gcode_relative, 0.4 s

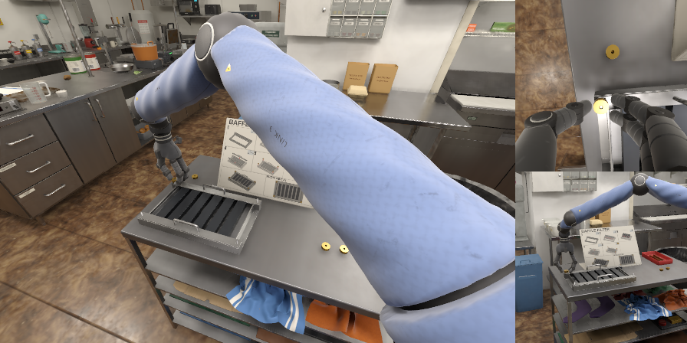R 936 214 64, 0 0 -100, -58 -81 0, 30, tips 0 -27 176, 15 25 178, -15 25 178. Head -9 35. Camera 145 -14 634, 80 -12 -58, -15 -99 0

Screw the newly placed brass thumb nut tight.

G91 G1 X0.5 Y-0.2 Z-0.3 A-0.1 B0.1 C40.7 S30.2
